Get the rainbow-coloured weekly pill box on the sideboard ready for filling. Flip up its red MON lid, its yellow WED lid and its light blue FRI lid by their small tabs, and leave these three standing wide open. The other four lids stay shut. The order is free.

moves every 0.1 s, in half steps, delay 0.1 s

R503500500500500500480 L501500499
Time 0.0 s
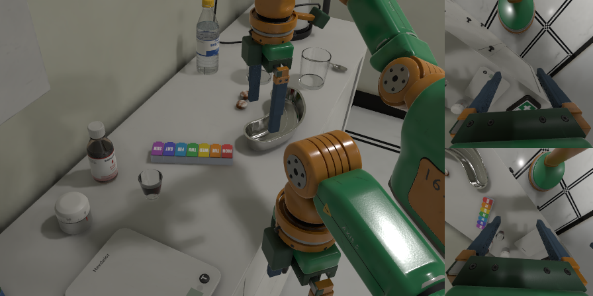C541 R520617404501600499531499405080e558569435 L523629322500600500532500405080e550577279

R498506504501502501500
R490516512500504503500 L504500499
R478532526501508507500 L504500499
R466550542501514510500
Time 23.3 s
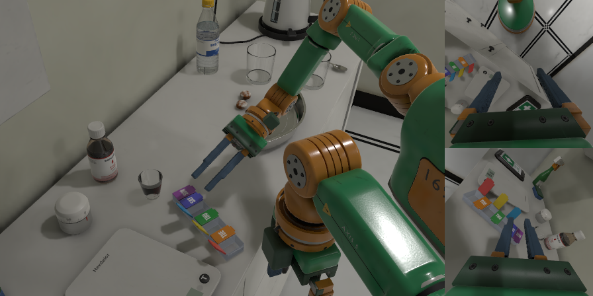C541 R495657401434541437427443539023e558587439 L523628322500600500532500405080e550577279

hold
hold
R501498499
hold
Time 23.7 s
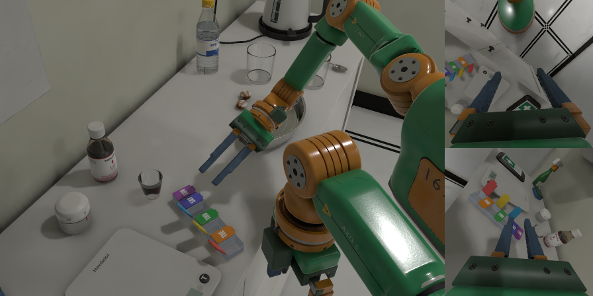C541 R497655403434541436427443539023e561586439 L523629322500600500532500405080e550577279

hold
R502498496510502496537
R500494492523502493500
R499488484542502486500
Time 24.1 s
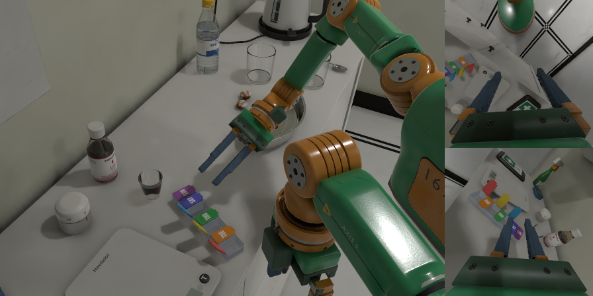C541 R497655403435543438427443538036e562585439 L523629322500600500532500405080e550577279

R497482481556504481500
R496478484565506479500
R496480490567506479500e464444479
R496482490562500479500e446460476
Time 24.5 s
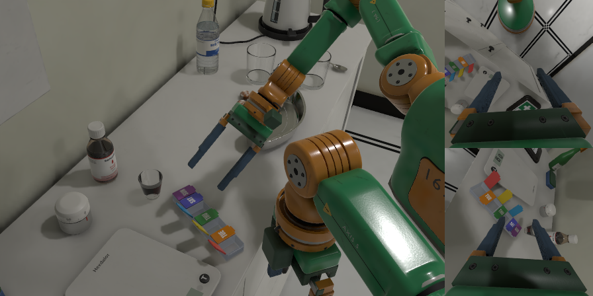C541 R496652400440570461420443519060e565574438 L523629322500600500532500405080e550577279

R498484486553490476500e440482479
R499486482544480474500e440512485
R501492480532472470500e445532490
R502496482520468468500e447514481
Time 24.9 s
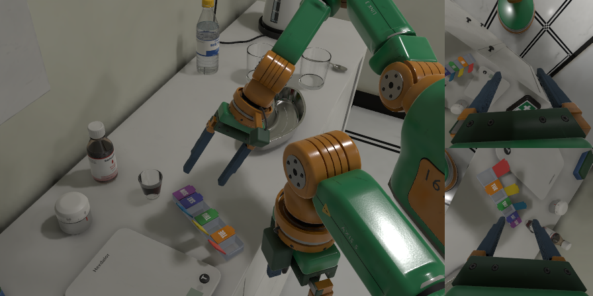C541 R495649397457590491410456493060e553570434 L523629322500600500532500405080e550577279

R504498480516462461500e437480458
R503498473516452455500
R503504468518450454500
R506512471516454458500
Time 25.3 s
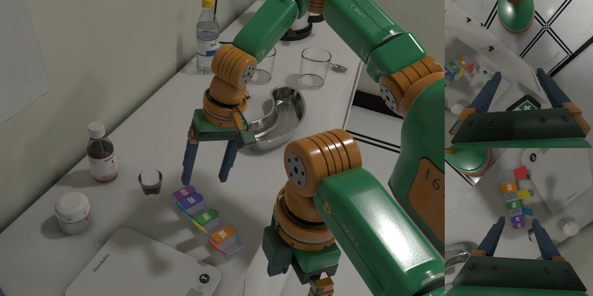C541 R495648394486599497408486464060e540567425 L523628323499600500532500405080e550577279

R508516482514464468500
R507516493509478481500
R506512500506490492500
R504506502
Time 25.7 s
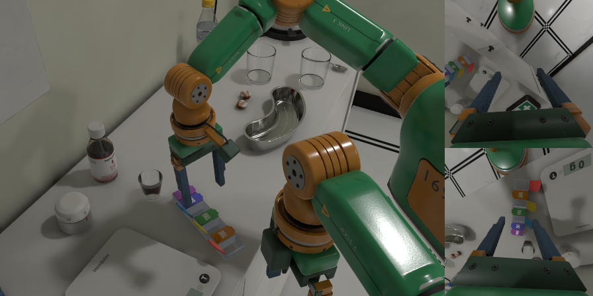C541 R495651389511599506420512441060e527567411 L523629322500600500532500405080e550577279

hold
hold
hold
hold
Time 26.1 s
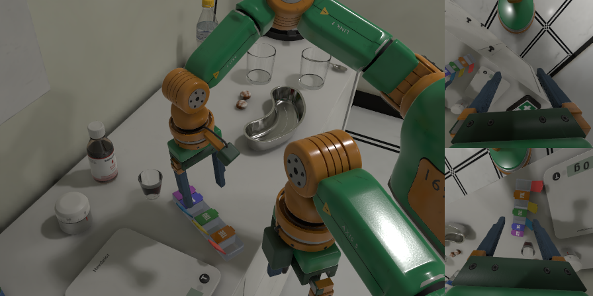C541 R495652390511599508421514440060e527568410 L523629322500600500532500405080e550577279

hold
R503510500504500504500
R503522500507500507500
R503536500508500509500
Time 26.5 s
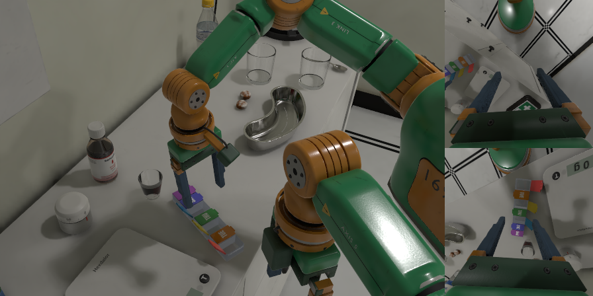C541 R495653390510599509421513441060e526568410 L523629322500600500532500405080e550577279

R501546501508502509500
R503550503507502507500
R505550506
R505548506
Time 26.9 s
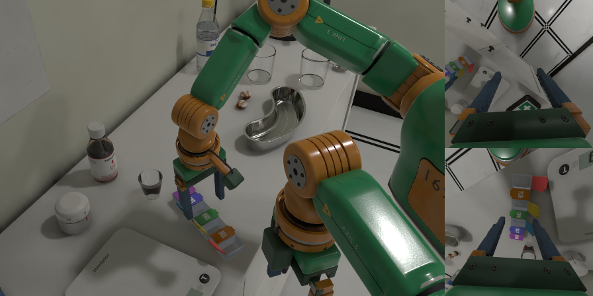C541 R495662390505599515420513442060e524570406 L523629322500600500532500405080e550577279

R505548506
R504538504e489518485
R504524502e490506477
R503510500e494496478
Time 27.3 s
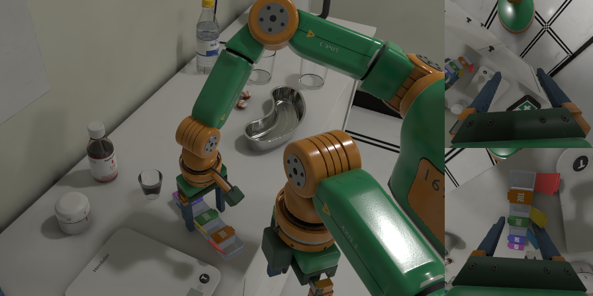C541 R496672392505599515420513442060e521575404 L523629322500600500532500405080e550577279

hold
hold
R501498499500500500481
hold
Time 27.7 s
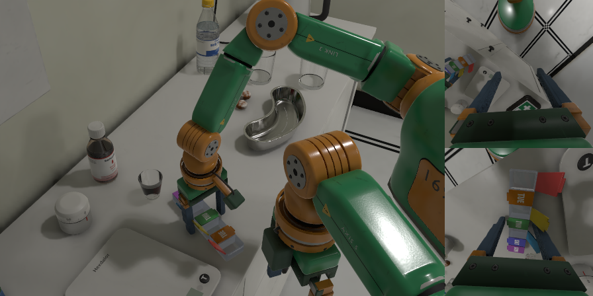C541 R496674392504599515420512442060e521574401 L523629322500600500532500405080e550577279

hold
hold
hold
R503492500500500500494
R503484500
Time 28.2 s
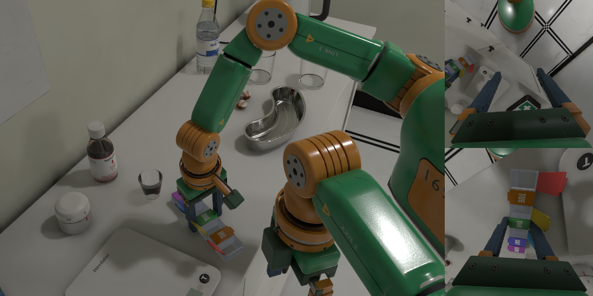C541 R496674392504599515420512442047e521574401 L523629322500600500532500405080e550577279

R504476499e508494517
R504472499
R503480500
hold
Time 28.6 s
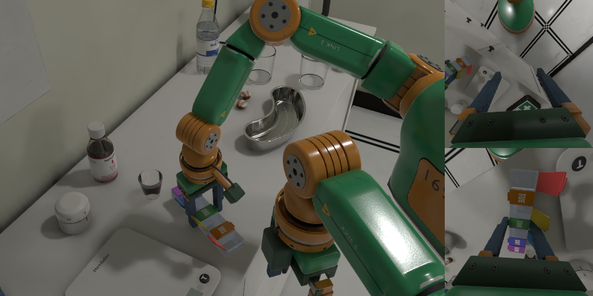C541 R496669392504599515420512442047e522573404 L523629322500600500532500405080e550577279

hold
hold
R506498513500494500500
R513498532499486501500
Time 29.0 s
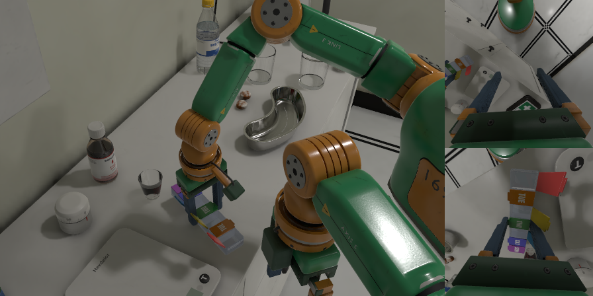C541 R496669392505599515420512442047e522572404 L523629322500600500532500405080e550577279

R519496559499476501500
R522496577500468500500
R520496587500460500500
R513498588503456500500
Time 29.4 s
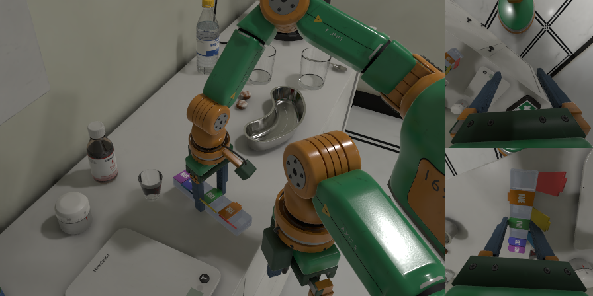C541 R499668403502599514430511429047e528571414 L523629322500600500532500405080e550577279

R500498589503450500500
R486498589503448500500
R472498585503452503500
R463500578503460503500
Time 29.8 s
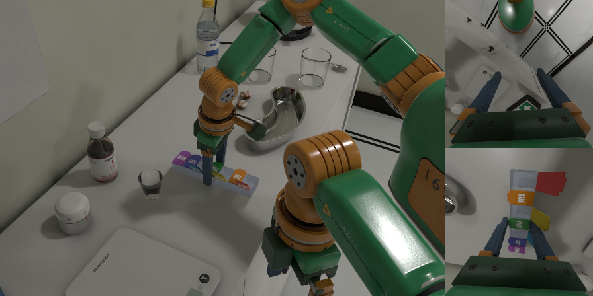C541 R499668422498599513459511409047e538575427 L523629322500600500532500405080e550577279

R459504565504470502500
R458510549504482502500
R468520530501490501500
R484526512
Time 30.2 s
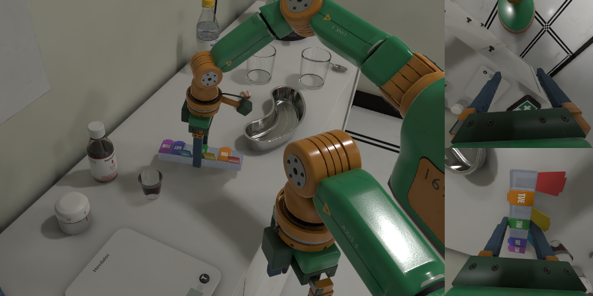C541 R491670436495599513480512403047e537580427 L523629322500600500532500405080e550577279

R494520503
R500508500
R503502500
hold
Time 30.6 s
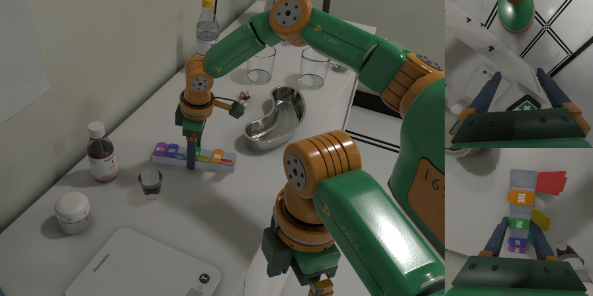C541 R489674438494599513482512402046e534584425 L523628322500600500532500405080e550577279

hold
R501498499500500500500
hold
hold
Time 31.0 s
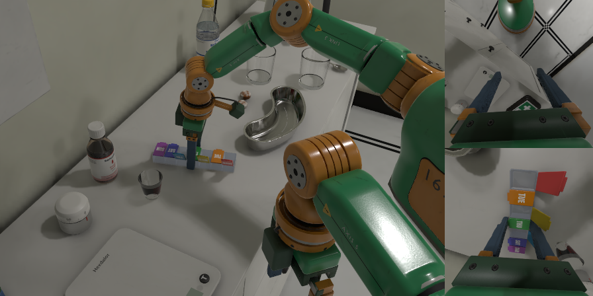C541 R489674438494599513482511402046e534584425 L523629322500600500532500405080e550577279

hold
R504500499500500500514
hold
hold
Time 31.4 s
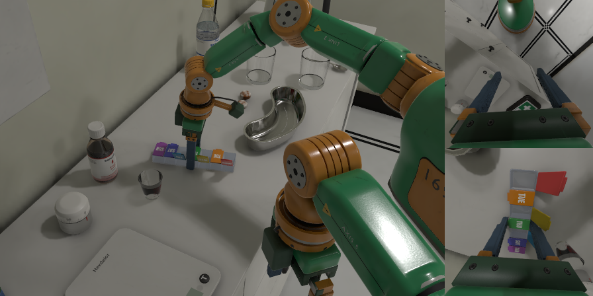C541 R489674438494599513482511402058e534584425 L523629322500600500532500405080e550577279

hold
hold
R504490496501500501500
R506482495
R507464493
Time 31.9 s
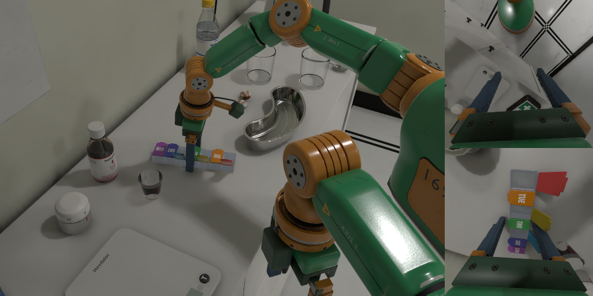C541 R489673438494599513482512402060e534583425 L523629322500600500532500405080e550577279

R509444492
R513430491
R520428487503500500500
R532434479
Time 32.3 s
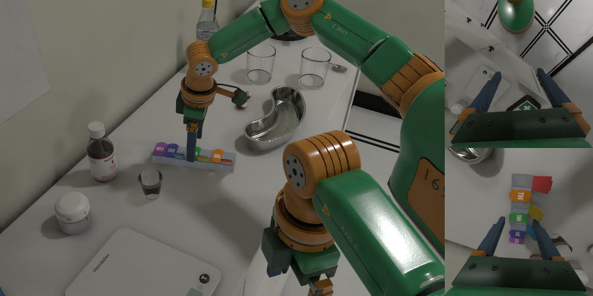C541 R490663437493599513482511402060e539579429 L523629322500600500532500405080e550577279

R547442471e540472517
R558450466501500499520e541458509
R565458465
R560466467
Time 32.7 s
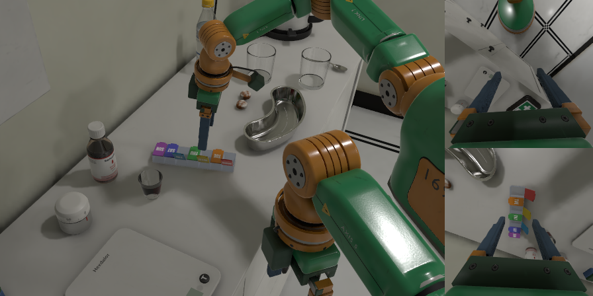C541 R497651431492599514482512402066e548572432 L523629322500600500532500405080e550577279

R544476476
R526488487
R513496494
hold
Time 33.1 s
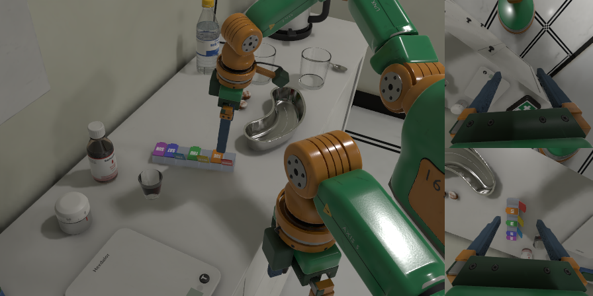C541 R505646425492599514482512402080e554565432 L523629322500600500532500405080e550577279

hold
hold
hold
hold
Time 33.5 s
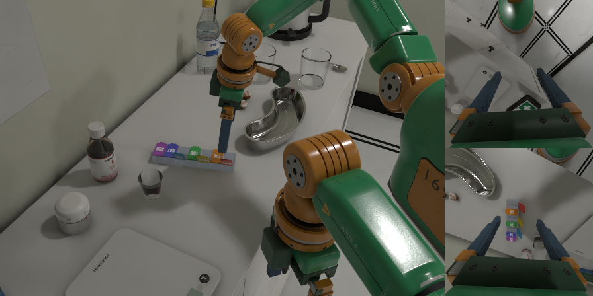C541 R505646425493599513482512402080e554564432 L523629322500600500532500405080e550577279

hold
hold
hold
hold
